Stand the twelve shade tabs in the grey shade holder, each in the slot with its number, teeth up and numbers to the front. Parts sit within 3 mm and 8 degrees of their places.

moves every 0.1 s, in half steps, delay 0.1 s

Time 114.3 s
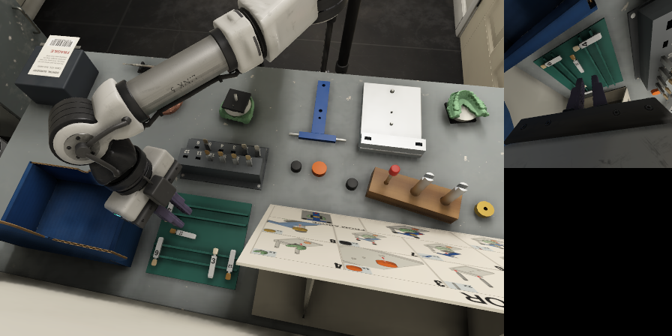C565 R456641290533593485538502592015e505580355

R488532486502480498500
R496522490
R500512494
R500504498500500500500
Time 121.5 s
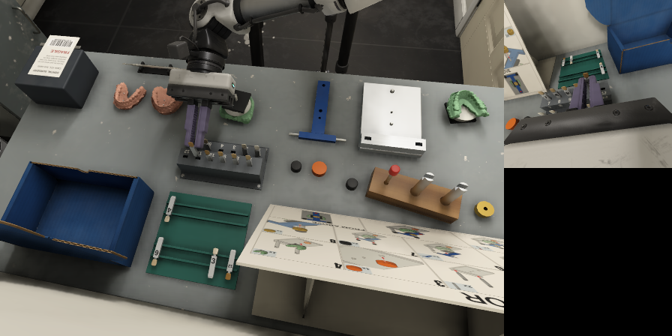C565 R461631322483539409402499518008e551569359

R498508500e490492498
R500508500e490490498
R502510500e488488498
R500512500e484486498
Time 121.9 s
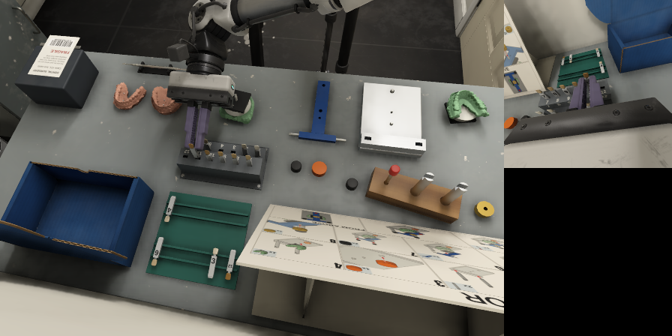C565 R461633322483539409402499518008e549567359

R498514500e480484498
R498514500e482486498
R500512500500500502500e488488498
Re492492500
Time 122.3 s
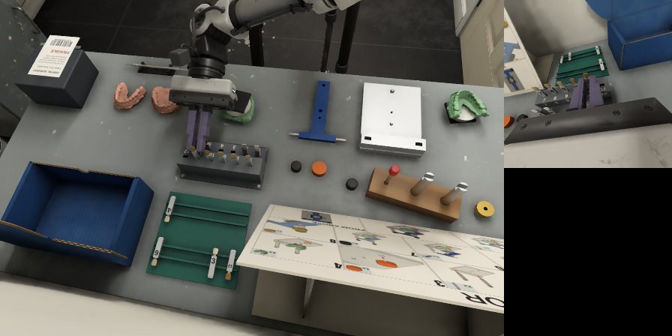C565 R461636322483539409402499518008e545564359

hold
hold
hold
hold
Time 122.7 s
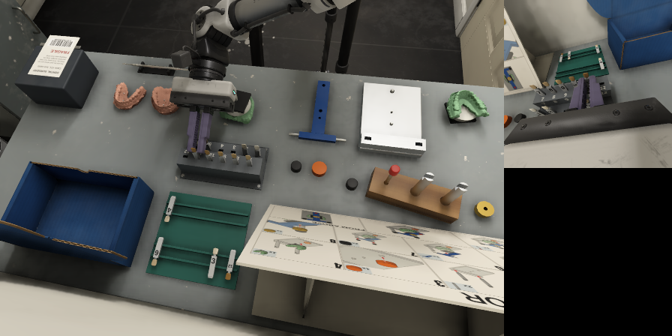C565 R461636322483539409402499518008e545563359

R500500500500500500510
R500500500500500500507
hold
hold
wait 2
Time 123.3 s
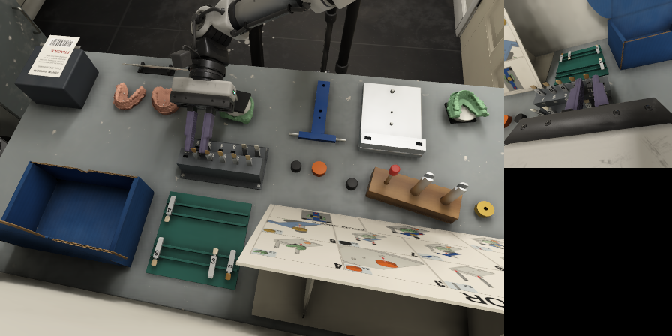C565 R461636322483539409402499518015e545563359

R500496504
R502488512
R506470510504500498500
R508448500510498498500
